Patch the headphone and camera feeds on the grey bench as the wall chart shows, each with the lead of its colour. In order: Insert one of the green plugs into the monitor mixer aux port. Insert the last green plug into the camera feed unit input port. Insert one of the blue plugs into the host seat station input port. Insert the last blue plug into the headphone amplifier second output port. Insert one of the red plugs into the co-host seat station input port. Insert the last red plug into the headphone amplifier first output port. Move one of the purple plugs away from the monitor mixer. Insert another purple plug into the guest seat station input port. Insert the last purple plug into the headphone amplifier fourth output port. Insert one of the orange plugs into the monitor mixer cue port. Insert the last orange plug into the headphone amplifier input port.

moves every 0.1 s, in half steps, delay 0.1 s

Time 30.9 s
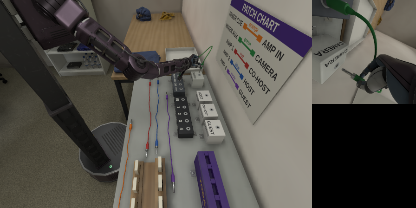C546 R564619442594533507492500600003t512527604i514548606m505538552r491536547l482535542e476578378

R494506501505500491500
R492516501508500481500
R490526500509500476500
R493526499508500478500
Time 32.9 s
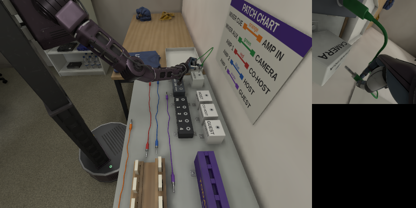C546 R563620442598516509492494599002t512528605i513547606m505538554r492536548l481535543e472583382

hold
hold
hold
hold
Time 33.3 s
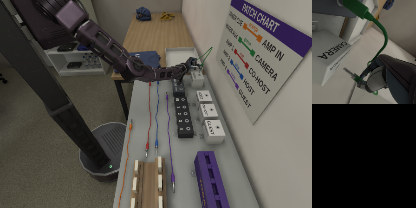C546 R563621442598516509492494599002t511527605i514546605m505538555r492536548l482534544e472583382

R497506500495500496500
R496514502490500490500
R495518503489500488500
R495518503492500488500
R497516500493500492500
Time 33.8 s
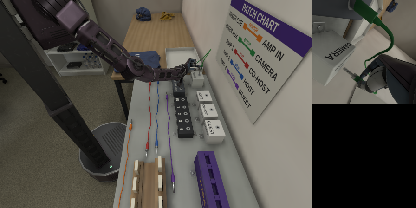C546 R562623442599512509491500600002t511528605i514546605m505538555r492536548l482534544e472583384

R497512500
hold
R497500500
hold
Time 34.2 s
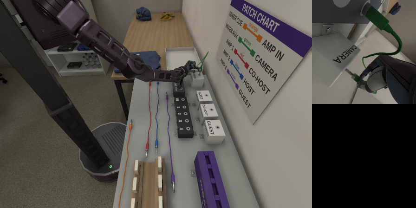C546 R562625442599509508491503600002t511528605i514547606m505538555r492536548l482534544e472583387

hold
R497508500r500499501l500500501
R497518500m500499501
R499524502
R499524502
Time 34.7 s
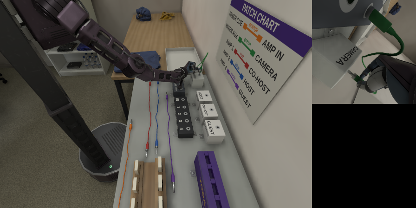C546 R562627442599508508491503600002t511528605i513547606m505537555r492535549l482534545e472583390

Rm500500501r500500501
R497508500t504509497l500500501
Rt504510497m500500501r500500501
Rm500500501r500500501
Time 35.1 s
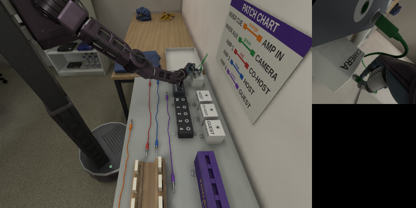C546 R562629443599509509491503600002t509528605i513547605m505537556r492535550l482534545e474581395

Rm500500501l501499501
R498502499500502503500t502505499i501496499
R500494497500502513500t500499500i500499500m500500499r500500499l500500499
R501484498500502523500t500498500i500502500m500500499r500500499l500501499
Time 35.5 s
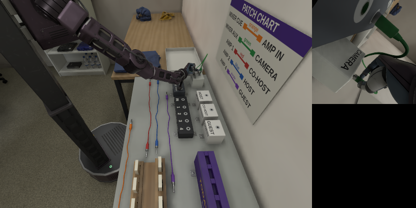C546 R562629443599510508492503600002t509528604i513547606m505537557r492535551l482533546e473582394

R503476500501500531500t500496500i499504500
R504472498500500536500t500495500i500505500
R503474500498500537500
R502476501500500536500t500499500
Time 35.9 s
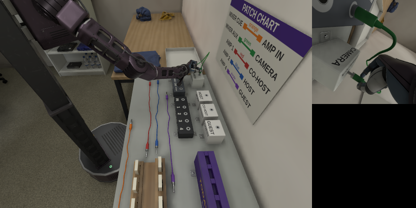C546 R563627442595529507492502600008t509524605i513551606m505537556r492535550l482534545e475580383

R502478501501500534500t501501500i499502500m500500502r500500502l500500501
R500484497500502526500t502502500m500499503r500499502l500499502
R498490496499502514500m500499503r500498503l500499503
R496496499t502501500m500499503r500499503l501499502
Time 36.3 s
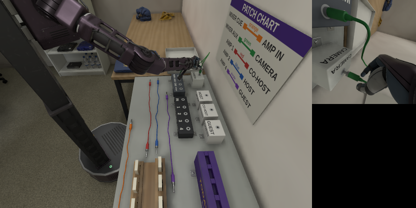C546 R564623442587549506493500600009t510523605i513553606m506536558r492534552l482534546e483570378

Rm500500502r500500502l501499502
Rt501501500l500500501
R497498503500498500500t501505500i501493500m500501502r500500502l500500502
R498496506498498512500t501505500r500500501l500500501
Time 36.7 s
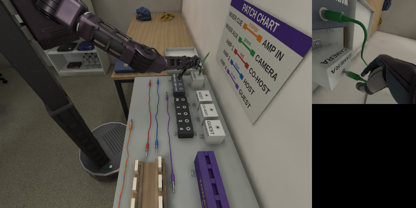C546 R564623442586551506493500600008t512524605i513554606m506536561r492534554l482533549e484569378

R498496506500500523500t500505500i501492499
R497496503497500529500t500505500i501492499
R498498499497500529500t500501500i500495500
R501496496496500527500t501506498i501494498m500500499
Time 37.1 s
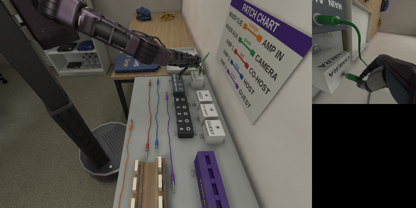C546 R564623443578562507492500600000t512529605i514546606m506536562r492533555l482533550e490559381

R501498496496500530500t502515495i503486494m500500497r500500498l500500498
R502498494496500530500t502519494i503483493l501500498
R504504495497502520500t501514496i501490496m500500497r500500497
R504516495497502510500t501512497i499493497m500500497l501500498
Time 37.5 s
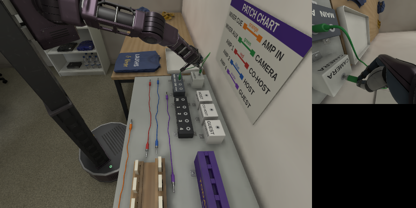C546 R564623443565576506492499600000t512529605i517540605m506537560r492533554l482533549e495545392

R504526495t501512497r500500498e489536517
R507534495r500501499
R508542493497500500500
R509548495l500501499
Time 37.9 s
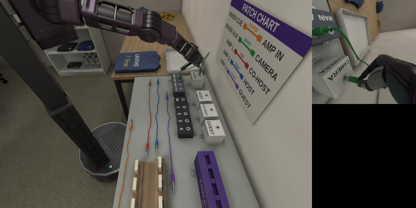C546 R564624443562579506493499600000t510529605i514542605m506537557r492534552l483533547e494548396

R509546495
hold
R509532492
hold
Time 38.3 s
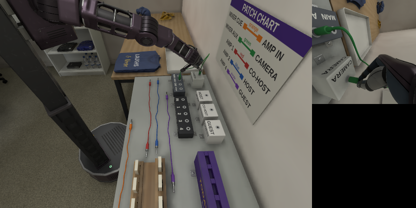C546 R564626443562579506492499600000t510528606i514540605m506537557r492534551l482534546e492553399

hold
R508520491
R506510492r500500499
R505502491
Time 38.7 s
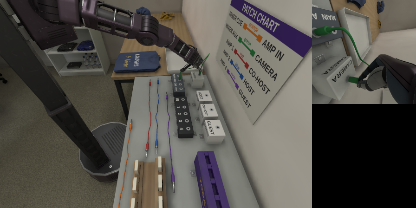C546 R564626443561579505492499600000t511528606i514541605m506537557r492534551l482534546e493552399

R502496491m500500499r499501499
R502496494m500501498r499501499l500500499
R504496495r500501498
Rt501511497i501492497
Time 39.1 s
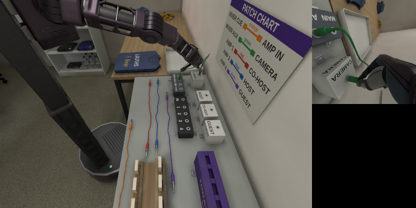C546 R564626443561579505492500600000t512529606i514542605m506537556r491535550l482534545e495548395

Rr500500499
Ri501493497
R491494492t501508498i501495499m500499501r500500501
R472484487498504499500t500497499i499507501m500499503l500500501
R450476483498512499500t500484500i499519501m500499506r500498503l500499504
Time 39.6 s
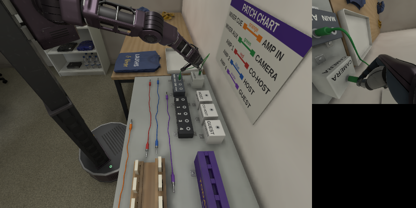C546 R563625442561579505493500600000t513531605i514543605m506537555r492535549l482534545e495547393

R438470478498524499500t499478500i498523501m500500505r500499505l500499504e487506382
R440464472498534499500t500484499i499518499m500500504
R452460467498540496500t500492499
R455468464497542497500r500500502l500500501
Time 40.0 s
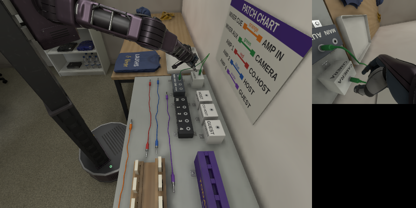C546 R553620437561579495508501600024t512514605i513563606m506536561r492534554l482533549e493546373

R456474459497542497500t500499500
R466482465500532497500
R482490481
R494496495500506500500
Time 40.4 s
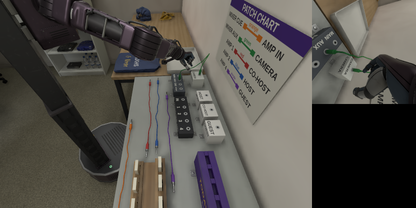C546 R545614429559578477534502594028t512511604i512567605m506536562r492534556l482533550e489548362

hold
hold
hold
Re493518497
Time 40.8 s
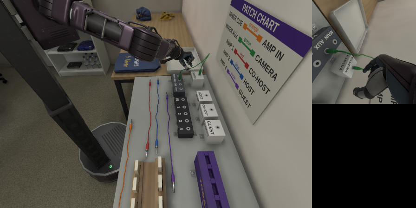C546 R545614429558578476537502593028t512511604i512567605m506536562r492534556l482533550e489548362

Re483536492
R497500500e479540488
Re476544491
Re474548494
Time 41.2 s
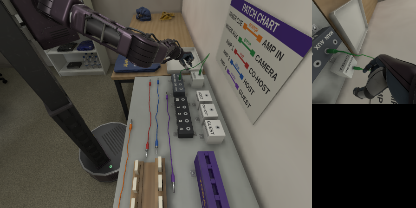C546 R545614429558578476536502593028t512511604i512567605m506536562r492534556l482533550e487553360

Re471550495
Re470552499
Re468556505
Re463558511
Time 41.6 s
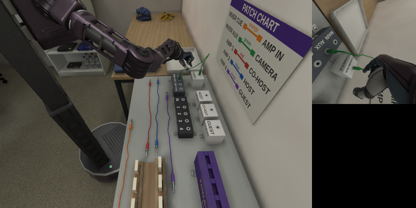C546 R545614429558578476536502593028t512511604i512567605m506536562r492534556l482533550e481563360

Re461562517
Re457564525
Re455564533
R499498502e453562542
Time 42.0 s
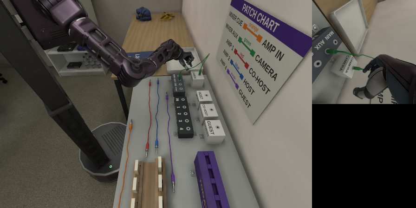C546 R544614429558578476536502593028t512511604i512567605m506536562r492534556l482533550e474575363

Re452560551
Re452554559
Re452550566
R499498502498500499500e454542576
